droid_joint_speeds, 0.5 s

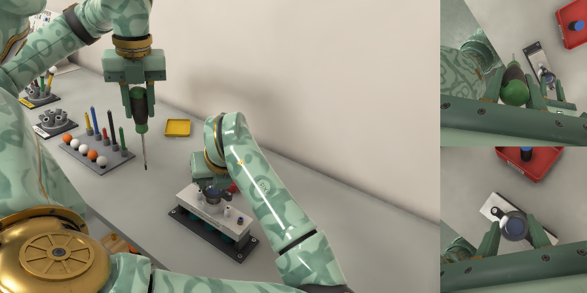R joints 74 37 -61 125 -142 103 -12, 439 -64 148, 24 40 -88, 86 -51 0, 44. L joints 113 24 -69 116 -118 138 106, 347 71 300, 0 0 -100, 86 -51 0, 33. Torso joints 300. Base. Camera 80 -455 614, 57 60 -57, 75 -66 5

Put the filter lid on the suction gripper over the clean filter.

[-0.09, 0.01, -0.04, -0.01, -0.06, -0.09, 0.01, 0.67, 0.00, 0.00, 0.00, 0.00, 0.00, 0.00, 0.00, 1.00, 0.000, 0.000, 0.000, 0.000]
